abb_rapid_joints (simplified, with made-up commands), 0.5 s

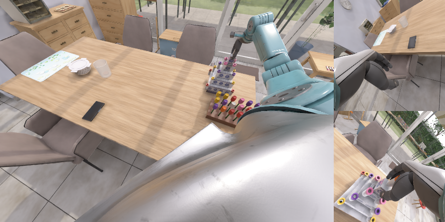R joints 26 64 11 61 36 -71 24, 414 -753 283, 0 -1 -100, 58 -82 0, 42, tips 15 18 124, 21 75 125, 4 76 125. L joints 52 93 -52 123 70 -52 32, 419 401 319, 0 0 -100, -99 10 0, 41, tips 15 -19 124, 21 -75 126, 4 -75 125. Torso joints 389. Base. Head -34 57. Camera 100 -40 672, 45 -31 -84, -57 -82 0
T_ROB_R: MoveAbsJ [26.1,64.0,10.5,61.5,36.0,-71.2,23.9], v10, fine, tool0;
T_ROB_R: g_MoveTo 42.5;
T_ROB_R: Set_thumb [14.8,18.0,124.2];
T_ROB_R: Set_index [21.2,75.4,125.4];
T_ROB_R: Set_middle [4.3,75.5,125.3];
T_ROB_L: MoveAbsJ [51.9,92.8,-52.3,122.8,70.5,-52.4,31.9], v10, fine, tool0;
T_ROB_L: g_MoveTo 41.4;
T_ROB_L: Set_thumb [14.7,-18.9,124.0];
T_ROB_L: Set_index [21.1,-75.4,125.6];
T_ROB_L: Set_middle [3.8,-75.2,125.4];
Set_torso [389.2];
Set_base [0.0,0.0,0.0];
Set_head [-34.5,57.3];

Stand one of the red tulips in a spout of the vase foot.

T_ROB_R: MoveAbsJ [35.8,67.8,6.9,62.4,36.8,-79.2,22.1], v150, fine, tool0;
T_ROB_R: g_MoveTo 42.2;
T_ROB_R: Set_thumb [14.9,17.8,124.2];
T_ROB_R: Set_index [21.1,75.3,125.4];
T_ROB_R: Set_middle [4.3,75.6,125.2];
T_ROB_L: g_MoveTo 41.9;
T_ROB_L: Set_thumb [14.8,-18.7,124.0];
T_ROB_L: Set_index [21.0,-76.0,125.5];
T_ROB_L: Set_middle [3.8,-75.9,125.3];
Set_head [-34.4,57.3];
